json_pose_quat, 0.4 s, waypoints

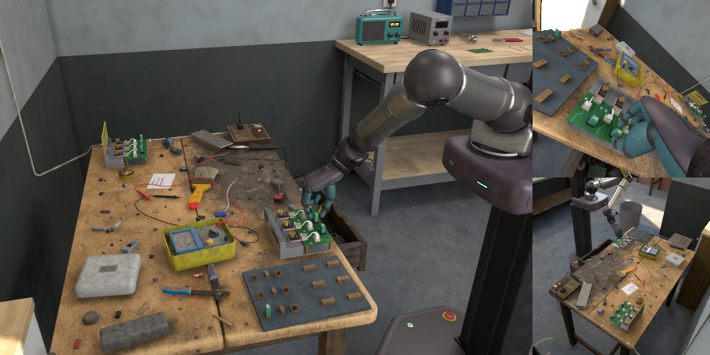R 469 -129 60, 6 0 -100, 100 -7 6, 8, tips 15 31 124, 16 63 126, 6 43 73, -10 40 64, -22 39 59. Base. Camera 860 867 714, -22 -86 -46, -97 25 -1
{"arm": {"position": [0.469, -0.129, 0.060], "rotation": [0.021, 0.733, 0.680, 0.021], "gripper": 0.008, "thumb": [0.015, 0.031, 0.124], "index": [0.016, 0.063, 0.126], "middle": [0.006, 0.043, 0.073], "ring": [-0.010, 0.040, 0.064], "little": [-0.022, 0.039, 0.059]}, "base": [0.000, 0.000, 0.000]}

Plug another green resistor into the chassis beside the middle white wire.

{"arm": {"position": [0.469, -0.131, 0.073], "rotation": [0.000, 0.716, 0.698, 0.000], "index": [0.015, 0.063, 0.125], "middle": [0.006, 0.044, 0.074], "ring": [-0.010, 0.040, 0.066], "little": [-0.021, 0.039, 0.059]}}
